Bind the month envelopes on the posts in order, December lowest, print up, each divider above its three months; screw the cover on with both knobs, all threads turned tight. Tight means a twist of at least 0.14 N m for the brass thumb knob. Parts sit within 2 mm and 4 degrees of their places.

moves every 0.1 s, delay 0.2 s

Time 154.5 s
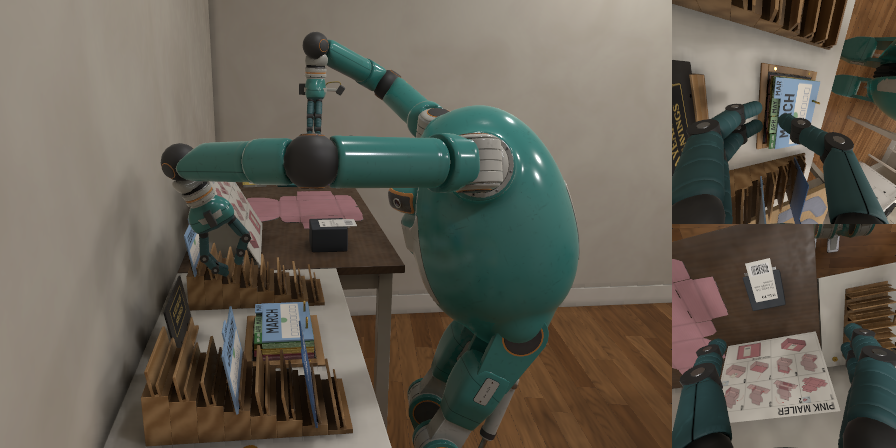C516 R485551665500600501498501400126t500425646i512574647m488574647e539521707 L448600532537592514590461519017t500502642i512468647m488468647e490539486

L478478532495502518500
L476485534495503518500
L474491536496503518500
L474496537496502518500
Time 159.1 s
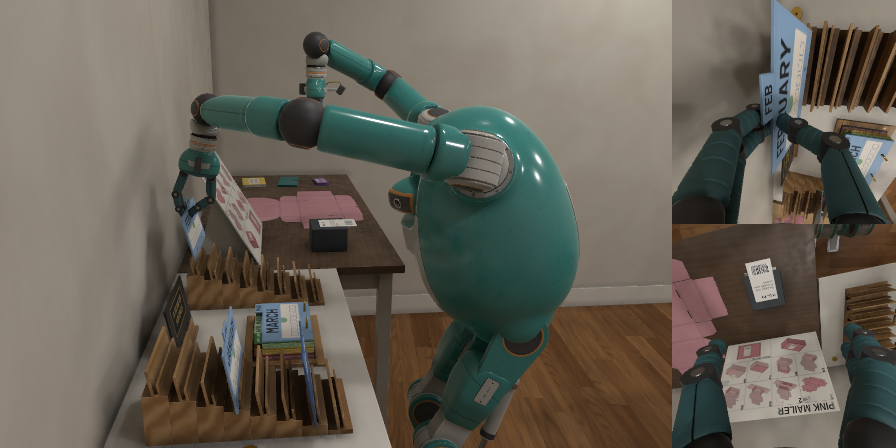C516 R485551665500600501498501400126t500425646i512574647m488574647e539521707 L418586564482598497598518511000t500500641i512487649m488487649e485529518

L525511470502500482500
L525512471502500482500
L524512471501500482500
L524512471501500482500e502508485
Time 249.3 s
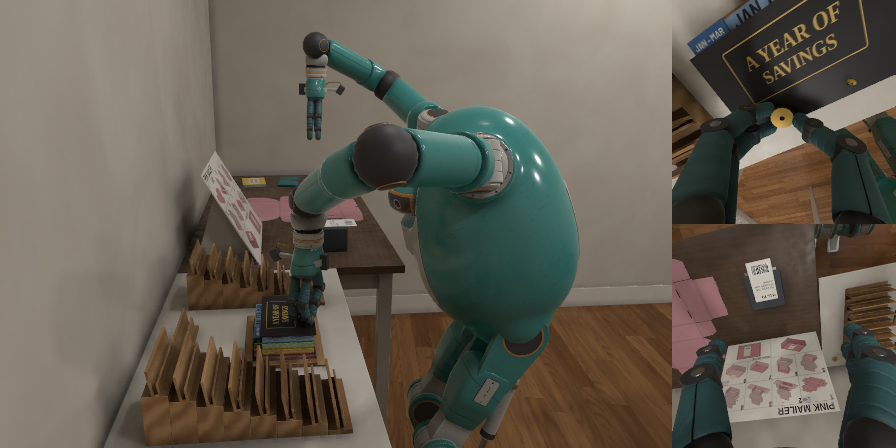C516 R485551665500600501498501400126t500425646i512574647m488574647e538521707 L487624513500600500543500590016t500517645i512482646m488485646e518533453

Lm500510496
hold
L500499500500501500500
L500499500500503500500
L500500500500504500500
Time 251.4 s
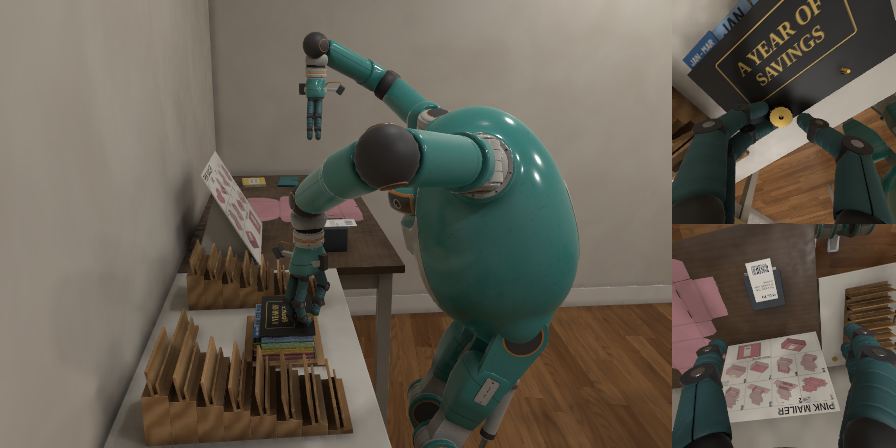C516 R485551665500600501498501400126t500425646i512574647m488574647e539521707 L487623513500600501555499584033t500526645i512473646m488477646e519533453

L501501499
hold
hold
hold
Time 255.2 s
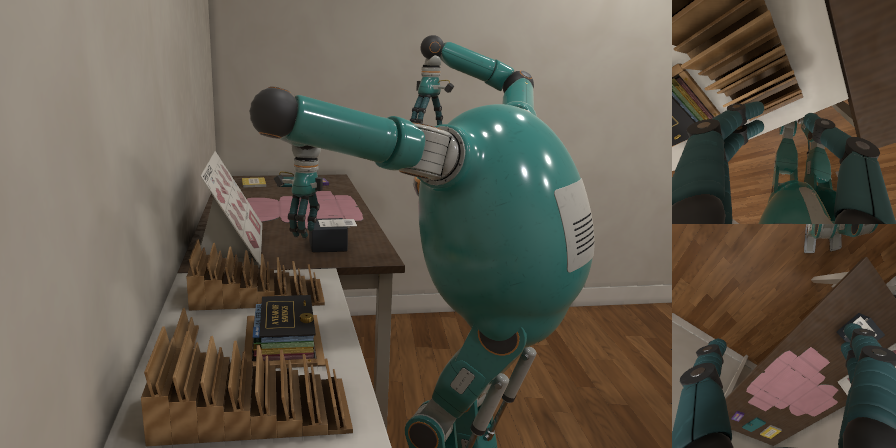C516 R573551715501600500437501423126t500425646i512574647m488574647e641521715 L481603594499600500537500593043t500531646i512470647m488470646e471525523

hold
L490499502500496500500
L477499504500489500500
L468499505500475500500
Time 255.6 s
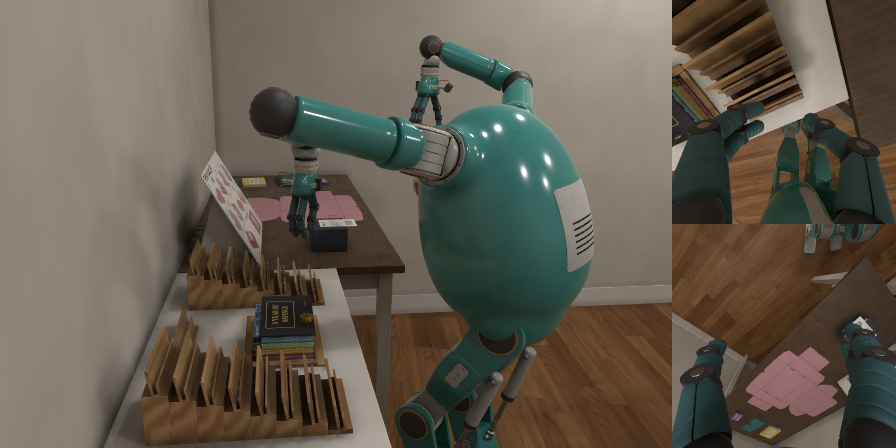C516 R572551715501600500437501423126t500425646i512574647m488574647e641521715 L480603594499600500536500593043t500531646i512470647m488470646e471525523

L463499506500461499500
L461498507500453499500
L461498507500450500500e497498510
L461499507500449500500
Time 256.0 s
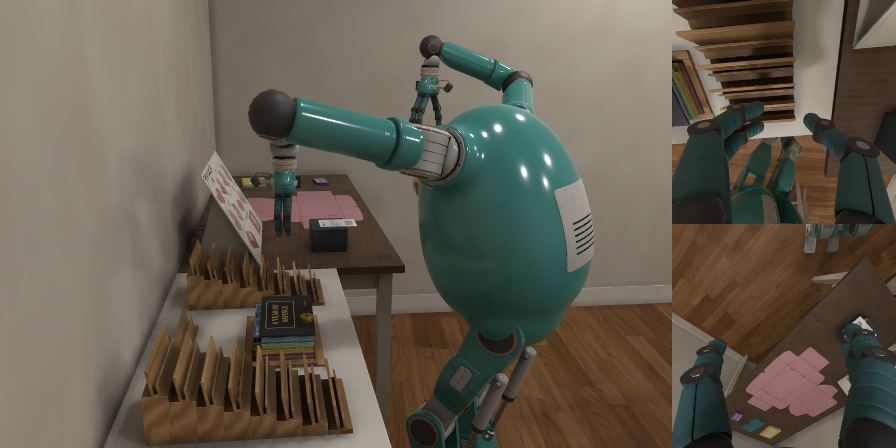C516 R572551715501600500437501423126t500425646i512574647m488574647e641521715 L465603596500600500492500600043t500531646i512470647m488470646e470526524

L461499507501449500500
L461499506500450500500
L461498506500450500500
L461499507500450500500
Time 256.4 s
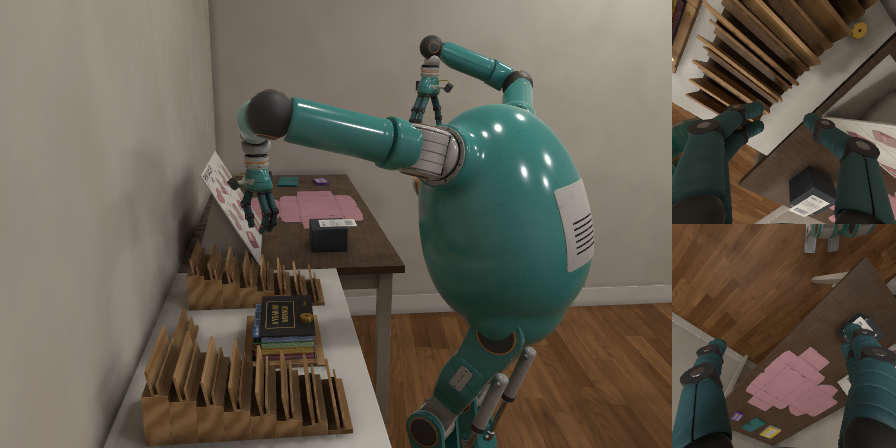C516 R572551715501600500437501423126t500425646i512574647m488574647e641521715 L448603599500600500425500566043t500531646i512470647m488470646e469526529

L461499507500449500500e496501520
L461499507500449500500e496501523
L461499507500450500500e496504524
L461503506500450500500e496507527
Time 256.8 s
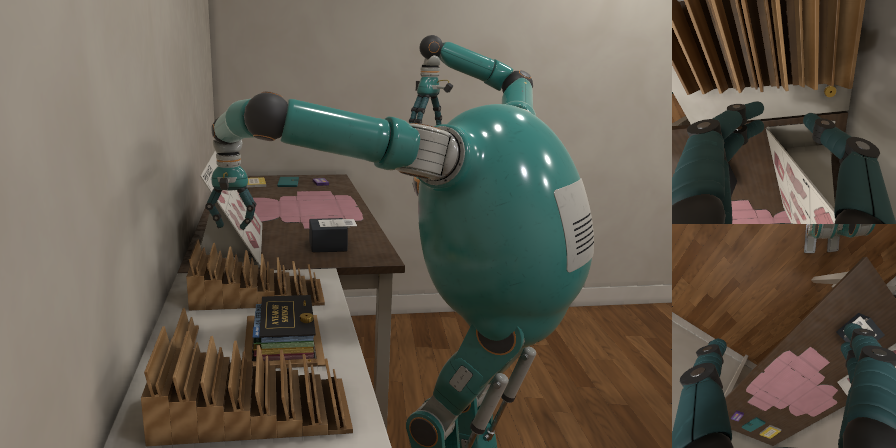C516 R572551715501600500437501423126t500425646i512574647m488574647e641521715 L431602602501600500400501495043t500531646i512470647m488470646e466528537

L462507506500450500500
L465518505500451500500
L471531504500456500500
L480540503500472501500
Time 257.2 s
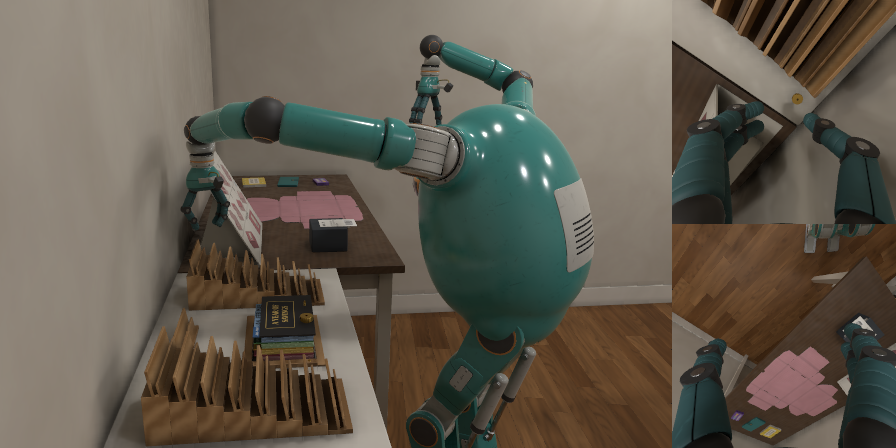C516 R572551715501600500437501423126t500425646i512574647m488574647e641521715 L414604604501600500431501428043t500531646i512470647m488470646e464531549

L489543502500488501500
L496537501
L499526500
L500513500
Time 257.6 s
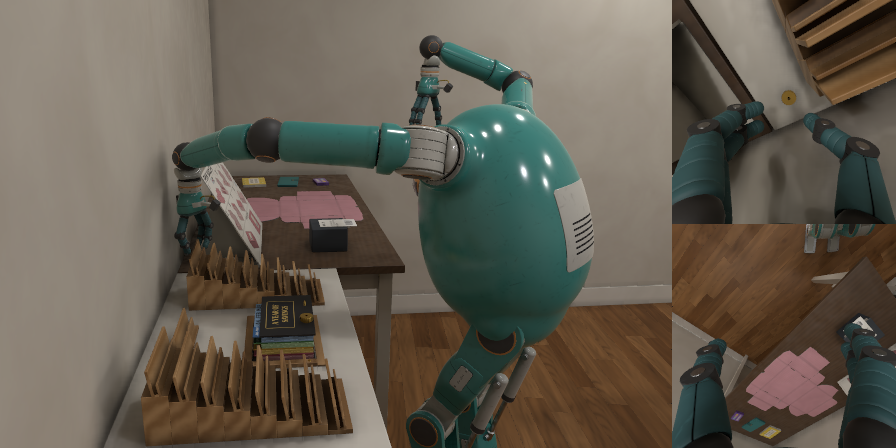C516 R572551715501600500437501423126t500425646i512574647m488574647e641521715 L407621605501600500461500408043t500531646i512470647m488470646e463543560

L500505500
hold
L500500500
hold
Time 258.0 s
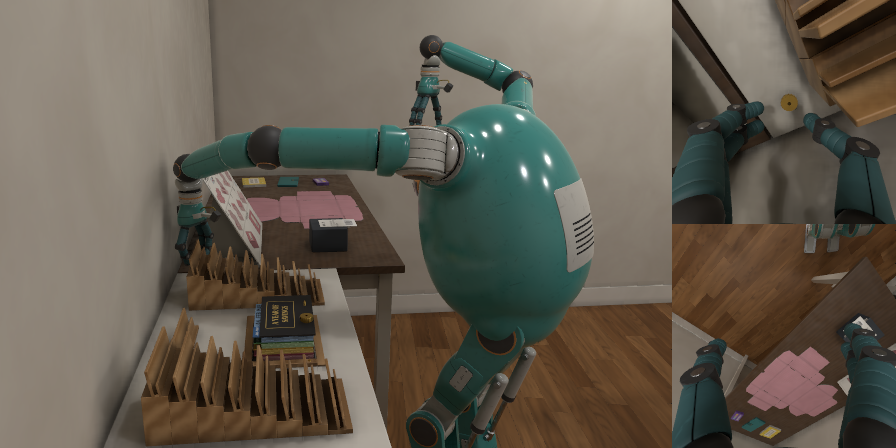C516 R572551715501600500437501423126t500425646i512574647m488574647e641521715 L407626605500600500460500408043t500531646i512470647m488470646e463547561

hold
L499507498500493500500
L498515497500487500500
L498520497500484500500
L497520498500484500500
L499520499500490500500
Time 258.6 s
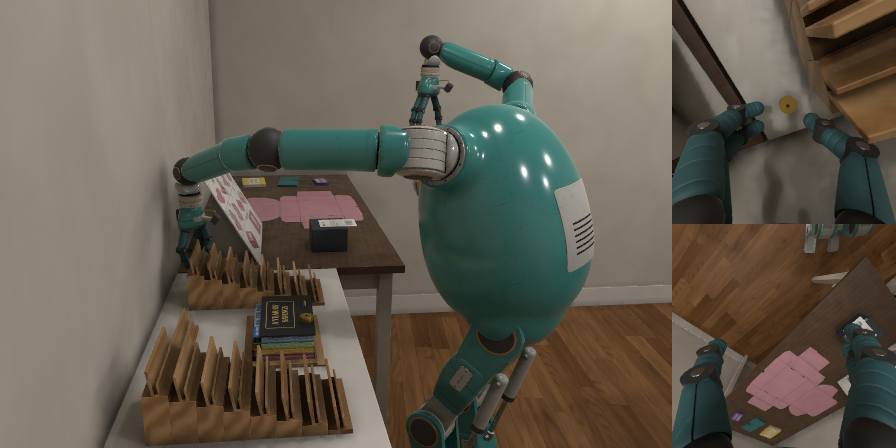C516 R572551715501600500437501423126t500425646i512574647m488574647e641521715 L407630605500600500469500405043t500531646i512470647m488470646e464549562

L500517500
L500509500
L500503500
hold
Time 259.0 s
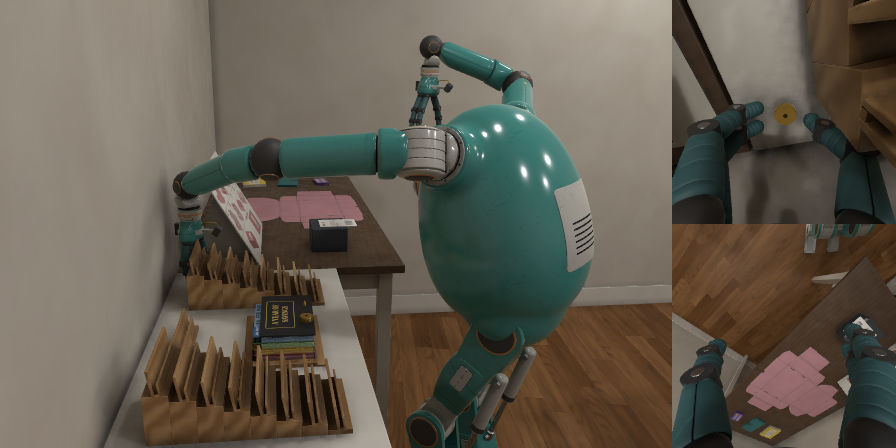C516 R572551715501600500437501423126t500425646i512574647m488574647e641521715 L406638604500600500484500401043t500531646i512470647m488470646e464554564

L500500500
Lt500495500i500504500m500503501
Lt500488500i500512500m500511501
Lt500488500i500512500m500512500
Lt500494500i500505500m500511500
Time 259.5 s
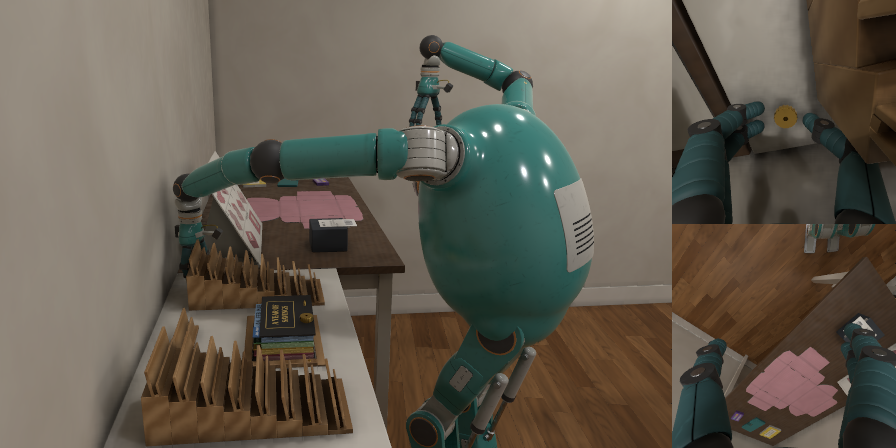C516 R572551715501600500437501423126t500425646i512574647m488574647e641521715 L406639604500600500484500401039t500528646i512472647m488471647e464555564

Lt500496500i500505500
Lt500496498i500503499m500502499
Lt500492497i500506498m500504498
Lt500489496i500508497m500506497
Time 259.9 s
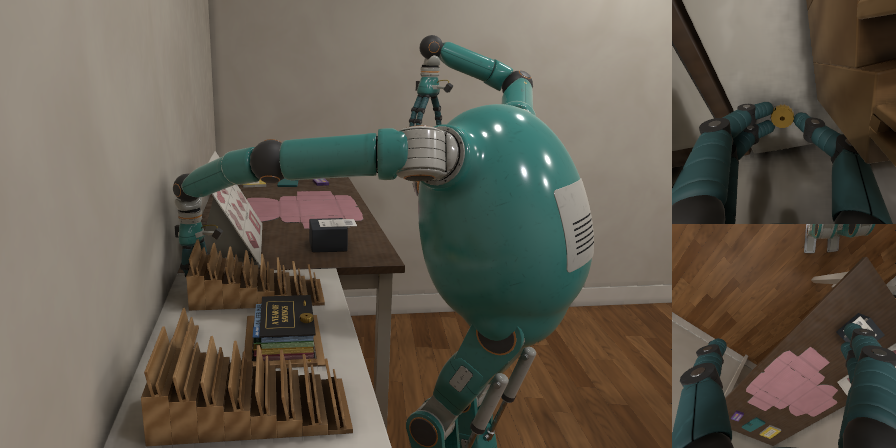C516 R572551715501600500437501423126t500425646i512574647m488574647e641521715 L406639604500600500484500401020t500520646i512481647m488483647e464555564

hold
Lt500490496i500509497m500506498
Lt500489496i500510497m500508498
hold
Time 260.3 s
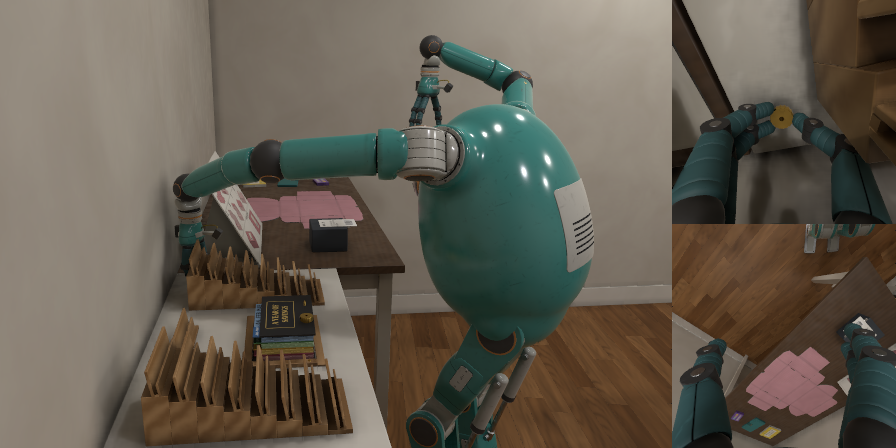C516 R572551715501600500437501423126t500425646i512574647m488574647e641521715 L406639604500600500484500401018t500517645i512481646m488483646e464555564

Lt500489496
L500498501i500511497m500508497
L499489503
L498477505
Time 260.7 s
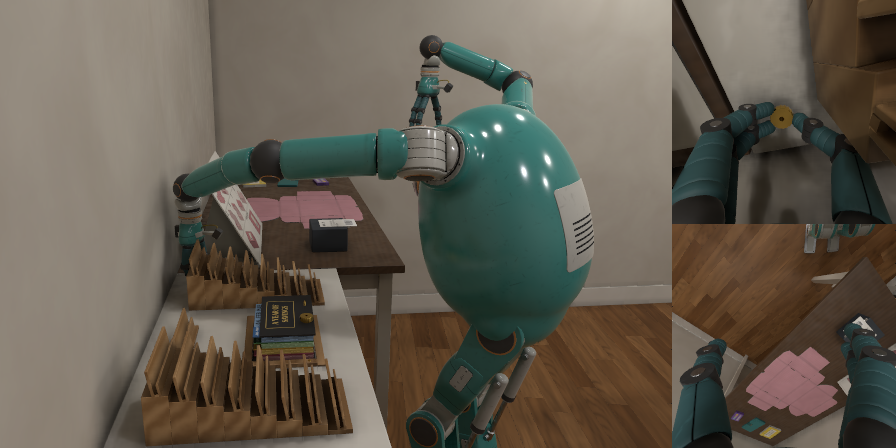C516 R572551715501600500437501423126t500425646i512574647m488574647e641521715 L406638604500600500484500401017t500517645i512482646m488483646e464555564

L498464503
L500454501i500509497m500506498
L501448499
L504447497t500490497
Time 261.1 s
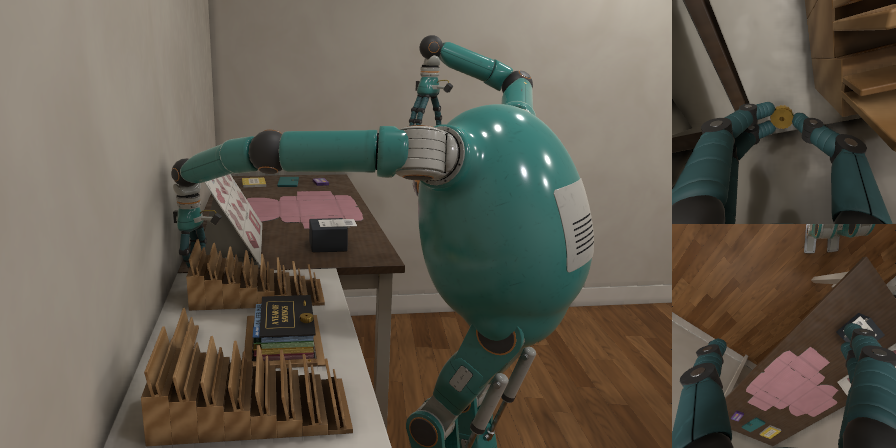C516 R572551715501600500437501423126t500425646i512574647m488574647e641521715 L405627605500600500484500401017t500517645i512482647m488484646e464550564

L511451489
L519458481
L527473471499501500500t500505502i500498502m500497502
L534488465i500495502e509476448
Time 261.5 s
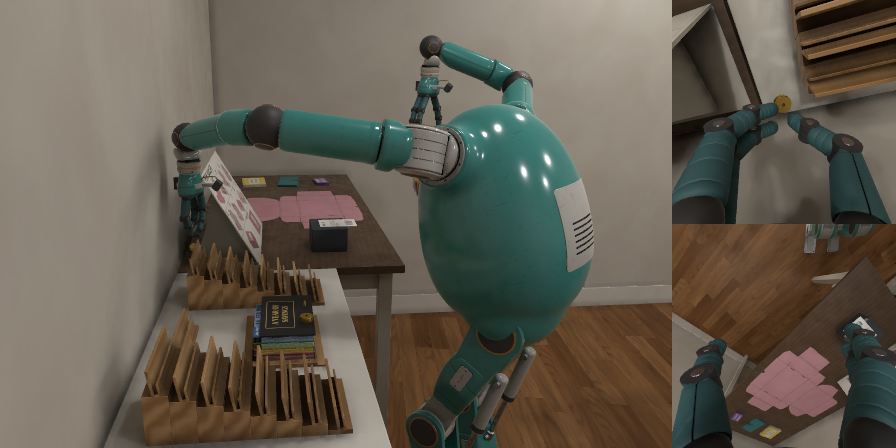C516 R572551715501600500437501423126t500425646i512574647m488574647e641521715 L409605602499600500484500401005t500510643i512488645m488488645e464535555

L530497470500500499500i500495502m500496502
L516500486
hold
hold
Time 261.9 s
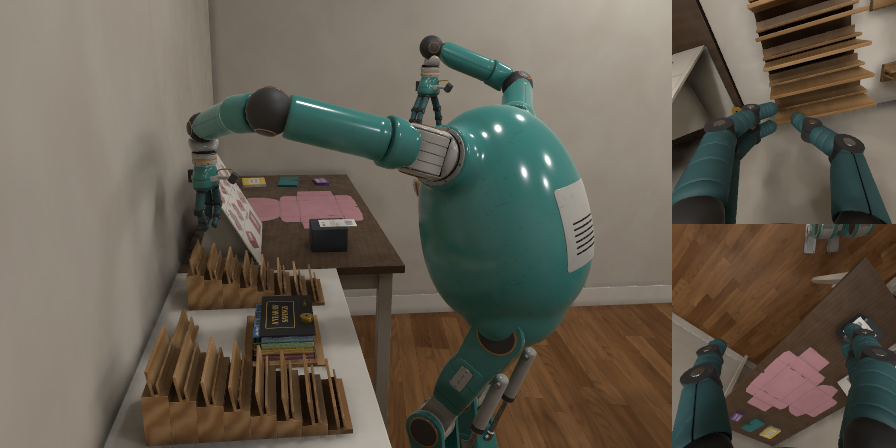C516 R572551715501600500437501423126t500425646i512574647m488574647e641521715 L421599590499600500484500401015t500517645i512485646m488484647e467525535

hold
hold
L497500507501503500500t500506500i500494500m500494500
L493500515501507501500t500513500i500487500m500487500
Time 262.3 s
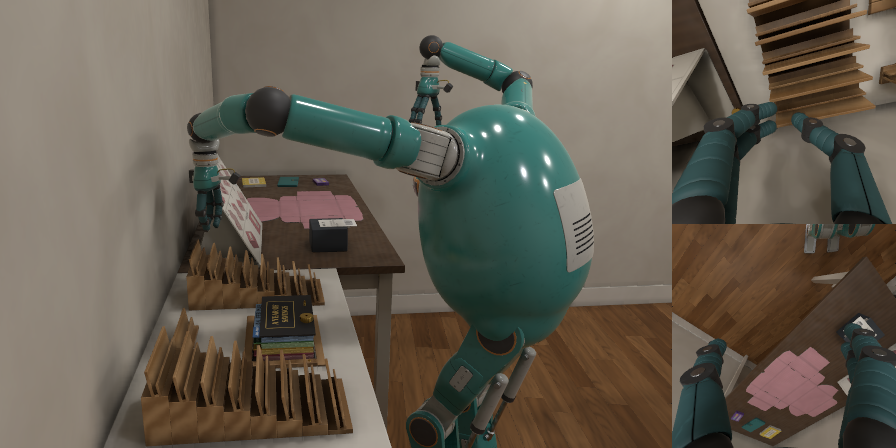C516 R572551715501600500437501423126t500425646i512574647m488574647e641521715 L421600590500600500483500401015t500517646i512484647m488484647e468525534

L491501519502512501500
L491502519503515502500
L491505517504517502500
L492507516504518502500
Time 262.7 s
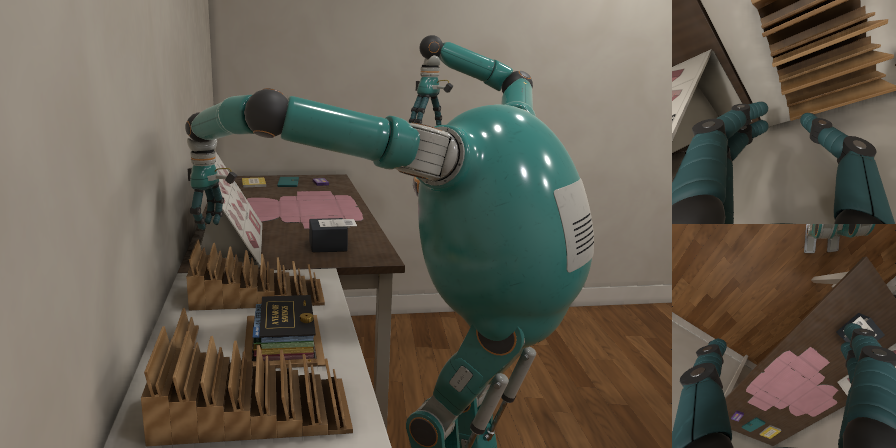C516 R572551715501600500437501423126t500425646i512574647m488574647e641521715 L418600596499600502471502404038t500528646i512473647m488473647e466526538

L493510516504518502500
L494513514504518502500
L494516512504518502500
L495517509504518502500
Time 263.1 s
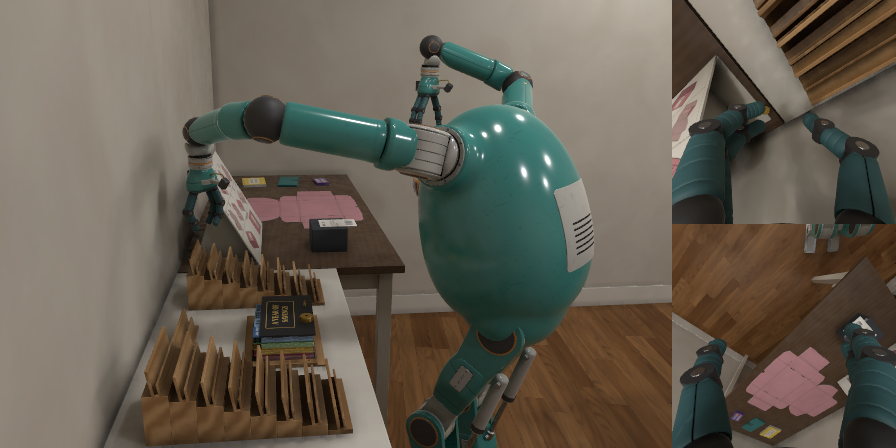C516 R572551715501600500437501423126t500425646i512574647m488574647e641521715 L415604603498600508446506416041t500530646i512471647m488471647e465530543

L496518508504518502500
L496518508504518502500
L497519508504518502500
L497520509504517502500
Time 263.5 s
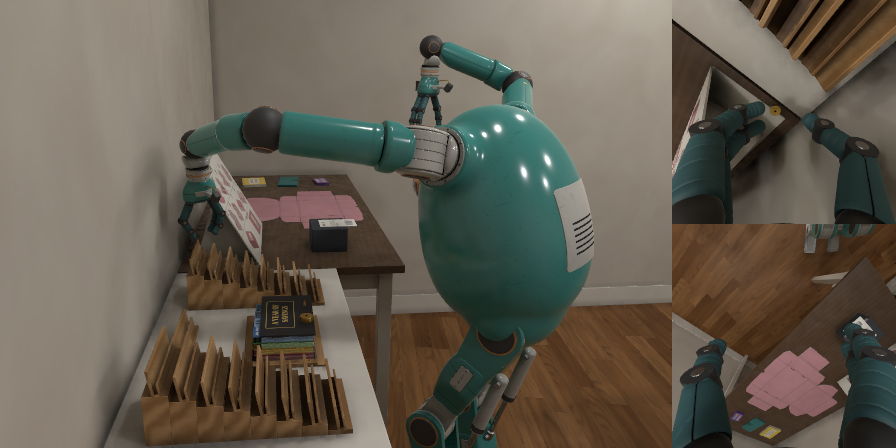C516 R572551715501600500437501423126t500425646i512574647m488574647e641521715 L413611608499599515425509435041t500530646i512471647m488471647e464536546

L496525516503513502500
L495529523502509501500
L495526523501505501500
L496518518
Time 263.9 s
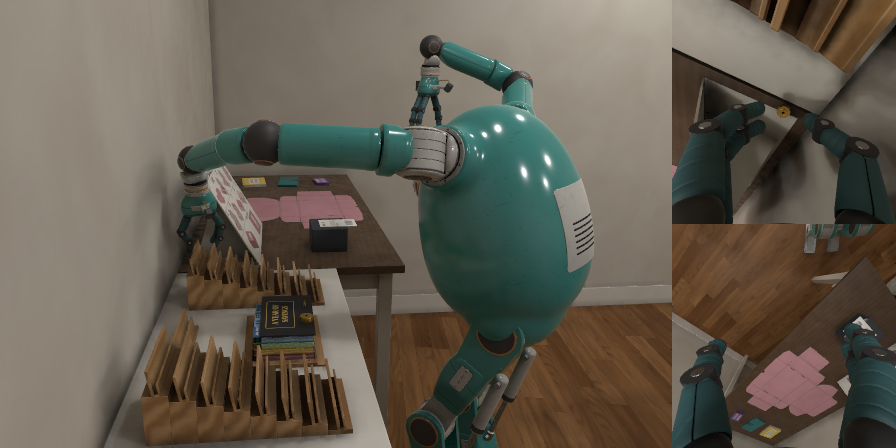C516 R572551715501600500437501423126t500425646i512574647m488574647e641521715 L411621614500598520412510454041t500530646i512471647m488471647e463543550

L498509510
hold
hold
hold
